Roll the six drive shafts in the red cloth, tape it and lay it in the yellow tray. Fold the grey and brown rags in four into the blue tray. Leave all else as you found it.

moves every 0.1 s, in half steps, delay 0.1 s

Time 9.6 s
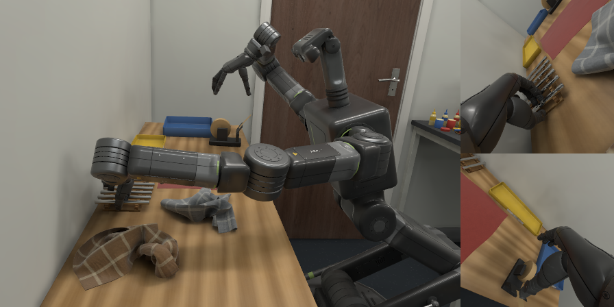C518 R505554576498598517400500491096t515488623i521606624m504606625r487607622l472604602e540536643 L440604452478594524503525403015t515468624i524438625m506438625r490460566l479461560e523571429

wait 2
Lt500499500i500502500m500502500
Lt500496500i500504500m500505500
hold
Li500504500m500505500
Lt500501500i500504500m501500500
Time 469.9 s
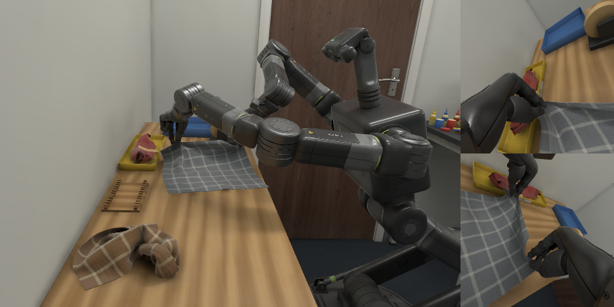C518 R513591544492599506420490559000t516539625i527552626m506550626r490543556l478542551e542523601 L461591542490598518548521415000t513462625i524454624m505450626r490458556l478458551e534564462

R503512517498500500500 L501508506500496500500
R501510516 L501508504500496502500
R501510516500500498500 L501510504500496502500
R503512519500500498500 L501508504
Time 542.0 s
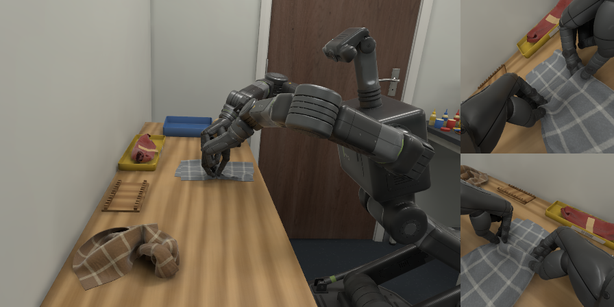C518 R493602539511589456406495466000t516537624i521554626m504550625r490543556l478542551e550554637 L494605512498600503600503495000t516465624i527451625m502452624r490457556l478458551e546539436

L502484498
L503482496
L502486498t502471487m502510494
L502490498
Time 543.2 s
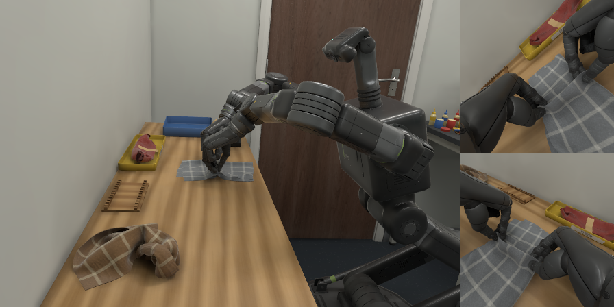C518 R493602539510589456406495467000t516537624i521554626m504550625r490543556l478542551e550554637 L494602512498600504600503495000t516464624i526452625m505454624r490457556l478458551e547538435

R502482498508502503500e498480491 L502482498506502501500
R503478496509502504500 L501478496508502501500
R503474496509504504500 L501476496510504502500
R502476498509504504500 L503480496510504500500
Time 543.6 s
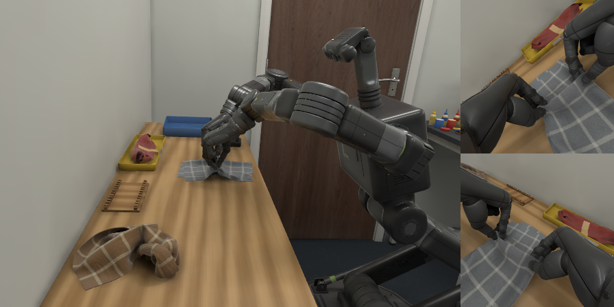C518 R493598539508592461405495468000t516537624i521554626m504550625r490543556l478542551e550550636 L494598512497600509600504493000t516464624i526452625m505454624r490457556l478458551e548537433

R500476498509504504500 L503478496510502500500
R502476498509502504500 L502476498510502502500
R503474496509502504500 L502476498510504502500
R503474496509504504500 L503476496510504502500
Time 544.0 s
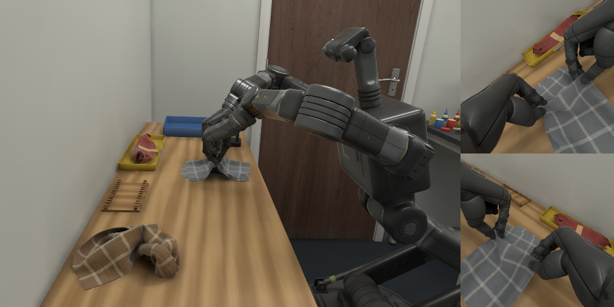C518 R493594539505594467405494470000t516537624i521554626m504550625r490543556l478542551e550547634 L494594512496599516600505491000t516464624i526452625m505454624r490457556l478458551e550538429

R503476496509504504500 L503478496508502499500e508498489
R502478498508502503500 L503480496508502499500e508498489
R502478498508502503500 L502480498508502501500e508498489
R502482498506502503500 L502484498508502501500e505500493
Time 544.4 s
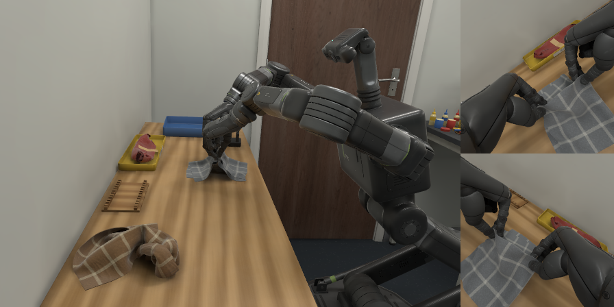C518 R493590539502596472404493472000t516537624i521554626m504550625r490543556l478542551e549543632 L495590512497597522599506490000t516464624i526451625m505454624r490457556l478458551e552538426

R502488498504502503500 L502488498e503502492
hold
R500496500502500500500
hold
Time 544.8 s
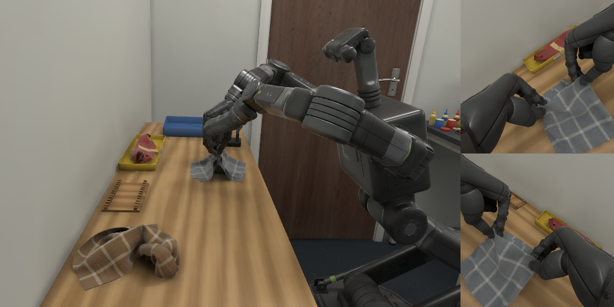C518 R492588539500597475404493473000t516537624i521554626m504550625r490543556l478542551e549541631 L495588512496597525599506490000t516464624i526452625m505454624r490457556l478458551e553538424

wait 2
R502494498 L502494498
R502490500 L502488498
R502482500 L500480498
R500476500 L502476500500500502500
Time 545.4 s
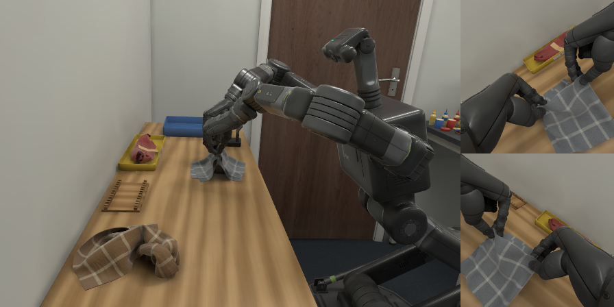C518 R492587539500597475404493473000t516537624i521554626m504550625r490543556l478542551e549541630 L495587512496597525599506489000t516464624i526452625m505454624r490457556l478458551e553538424

R500468498500500502500 L502470500
R502464498e505486497 L500466498502500502500
R502462498e507482497 L500462498
R500464500500502502500 L500462498
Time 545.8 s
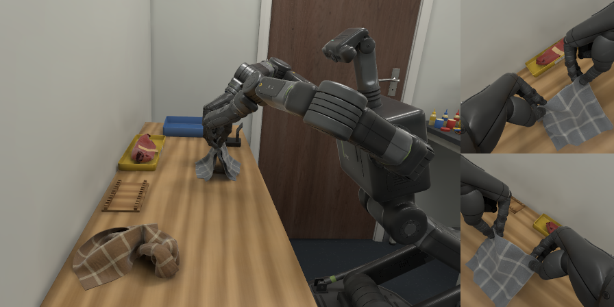C518 R492581539499597475404492473000t516537624i521554626m504550625r490543556l478542551e550539630 L494581512495597525599508490000t516464624i526452625m505454624r490457556l478458551e554536425

R500462500 L500462500500500502500
R500464500500500502500 L500464498
R500462498 L500462498500500502500
R500462498500500502500 L500462500
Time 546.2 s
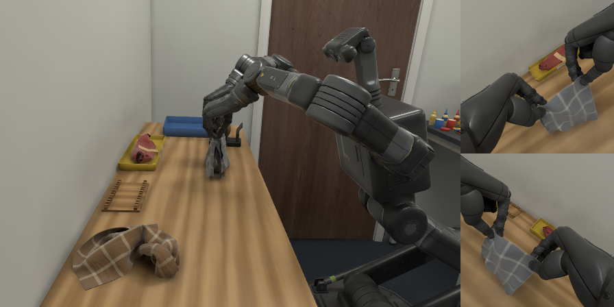C518 R492574539498597475404491473000t516537624i521554626m504550625r490543556l478542551e551536629 L494574512494597525599508490000t516463624i526451625m505454624r490457556l478458551e555533425

R500462502 L500464500502500502500
R495464505 L497464504502500502500e504484509
R492466509500500502500 L492464509
R490468512 L488466512500498502500
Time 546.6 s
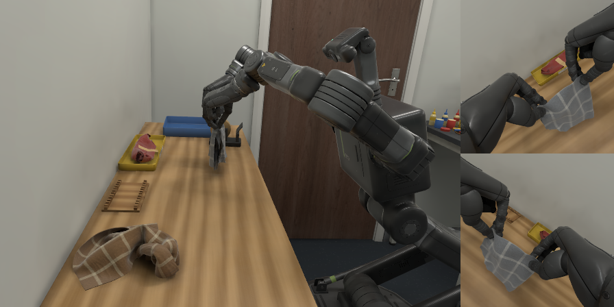C518 R491567539497597474404490473000t516537624i521554626m504550625r490543556l478542551e552534629 L493567512493596526599510490000t516463624i526451625m505454624r490457556l478458551e556530426

R485470518499502504500 L485470518500498502500
R480470521 L480470519501500504500
R480470521 L480470521501500504500
R480470521500500502500e504496501 L480470521
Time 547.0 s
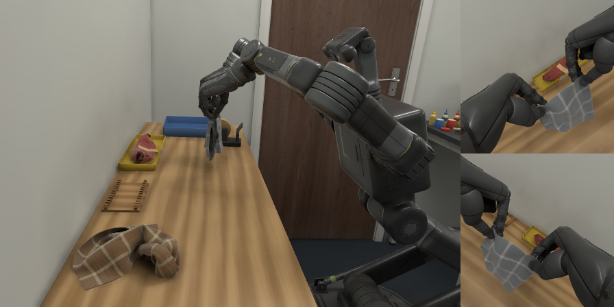C518 R488561543495596474404488474000t516537624i521554626m504550625r490543556l478542551e552533629 L489561516492596525599511490000t516463624i526452625m505454624r490457556l478458551e555528431

R481472525499500504500e506498503 L481472525
R482476529e505500505 L484476530500500502500
R485482538 L487482536
R488486545 L488486543
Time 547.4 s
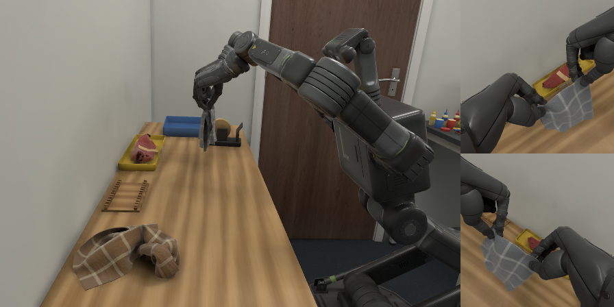C518 R483555548494596473404487474000t516537624i521554626m504550625r490543556l478542551e553533630 L485555521490596525599512491000t516463624i526452625m505454624r490457556l478458551e553526438

R491492551 L491494549502500502500
R490494553 L492496553e488492553
R492496555 L492496555
R494496556 L494494556
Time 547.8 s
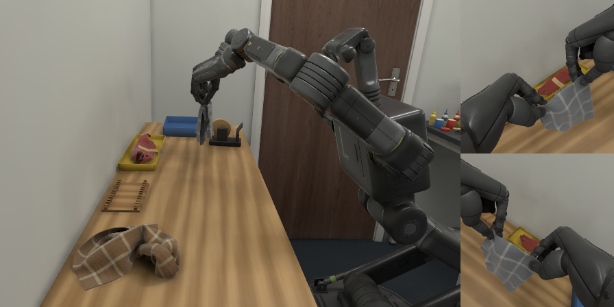C518 R480554558494596473404487474000t516537624i521554626m504550625r490543556l478542551e556536634 L482554532490596526599513491000t516463624i526452625m505454624r490457556l478458551e550525448

R494496556 L494496556
R494496556 L494496556
R492496555 L492496553
R492494555e514510515 L492496553
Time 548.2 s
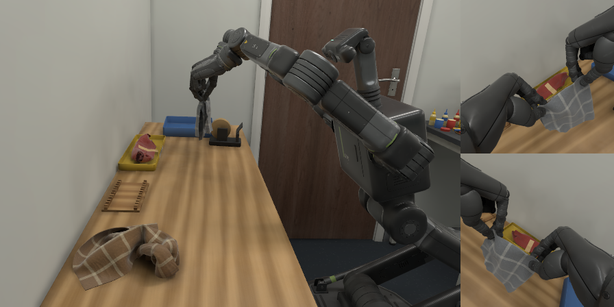C518 R478553570494596473404487474000t516537624i521554626m504550625r490543556l478542551e559540639 L480554544490596526599513491000t516463624i526452625m505454624r490457556l478458551e547525460

R492494555e512508512 L494496556
R494494554e512510512 L494494554
R495498548e510514512 L495496548
R494496542e508512510 L495496540
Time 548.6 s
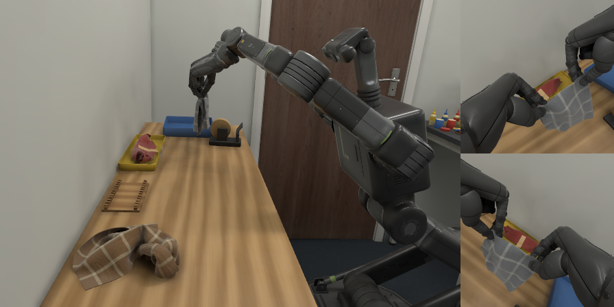C518 R476553582494596473404487474000t516537624i521554626m504550625r490543556l478542551e562542642 L478553556489596526599513491000t516463624i526452625m505454624r490457556l478458551e546526472

R497496528e503506505 L497496528
R499496516 L499498516
R501496506 L501498506
hold
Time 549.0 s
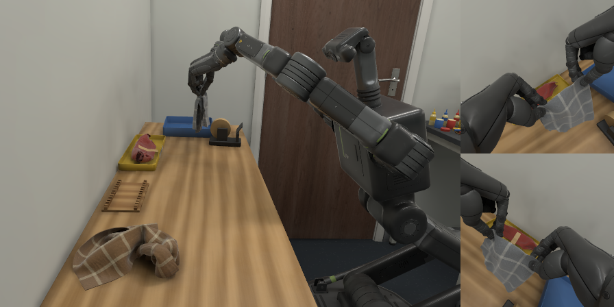C518 R475553589494596473404487474000t516537624i521554626m504550625r490543556l478542551e563543643 L477553563489596526599513491000t516463624i526452625m505454624r490457556l478458551e547527480

hold
hold
hold
L505496497
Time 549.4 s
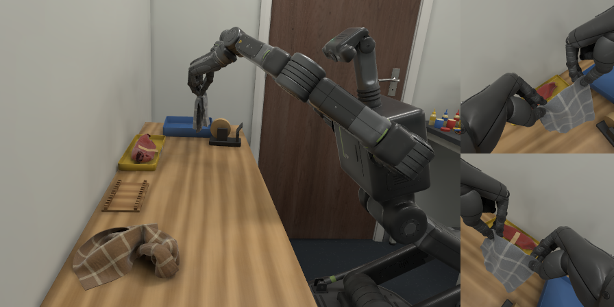C518 R475553590494596473404487474000t516537624i521554626m504550625r490543556l478542551e563544643 L477553563489596526599514491000t516463624i526452625m505454624r490457556l478458551e547527481

hold
hold
hold
hold
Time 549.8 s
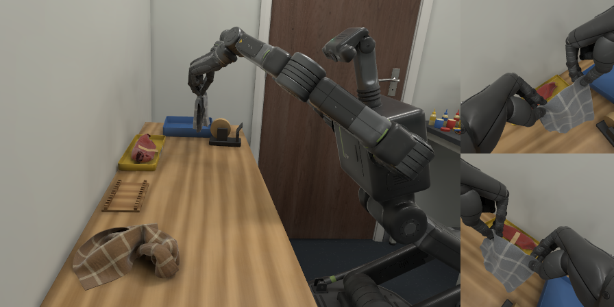C518 R475553590494596473404487474000t516537624i521554626m504550625r490543556l478542551e563544643 L477553563489596526599514491000t516463624i526451625m505454624r490457556l478458551e547527481

hold
hold
hold
B500497500
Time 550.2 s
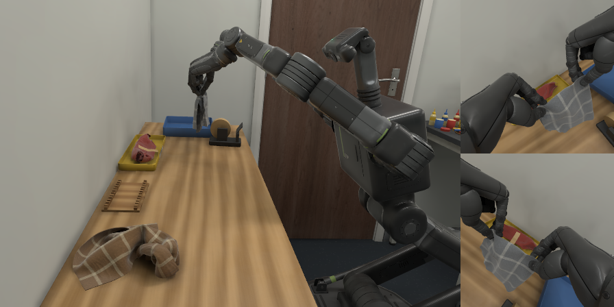C518 R475553590494596473404487474000t516537624i521554626m504550625r490543556l478542551e563544643 L477553563489596526599514491000t516463624i526451625m505454624r490457556l478458551e547527481

B501489500
B502479500
B503468501
L501500506498500500500 B504459501
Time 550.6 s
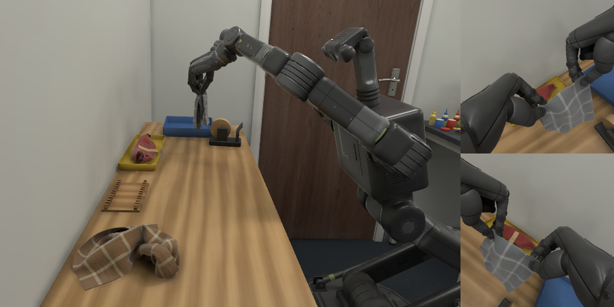C518 R474552593494596474404487474000t516537624i521554626m504550625r490543556l478542551e562544648 L476552566489596526599514491000t516463624i526451625m505454624r490457556l478458551e546527485

B504451501
B505446500
B505443500
B505443501
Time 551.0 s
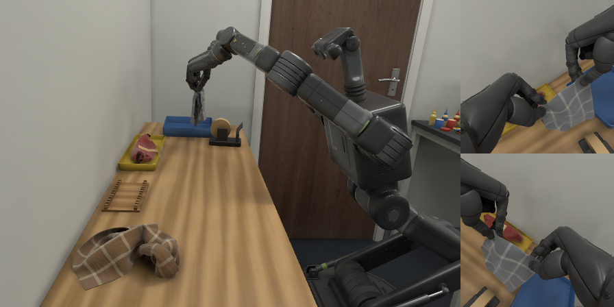C518 R470553614494596473404487474000t516537624i521554626m504550625r490543556l478542551e558544667 L472553587489596525599513491000t516463624i526451625m505454624r490457556l478458551e542527505

B505444501
B505448501
B504454500
B503460501
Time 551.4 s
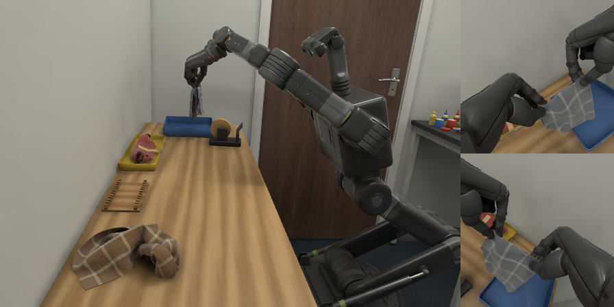C518 R465553637494596473404487474000t516537624i521554626m504550625r490543556l478542551e553543691 L468553610489596525599513491000t516463624i526451625m505454624r490457556l478458551e538527528

B503468501
B502478500
B501490499
hold
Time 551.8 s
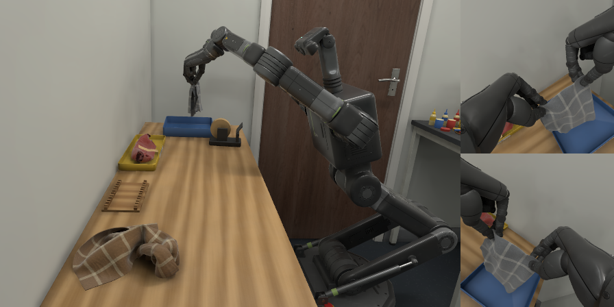C518 R463553651494596473404487474000t516537624i521554626m504550625r490543556l478542551e551543704 L465553624489596525599513491000t516463624i526452625m505454624r490457556l478458551e536527542

hold
hold
hold
hold
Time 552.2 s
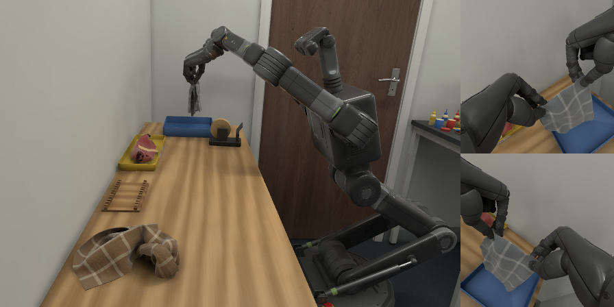C518 R463552650494596474405487473000t516537624i521554626m504550625r490543556l478542551e551543705 L465552623489596526599514491000t516463624i526452625m505454624r490457556l478458551e535527542

hold
hold
hold
hold
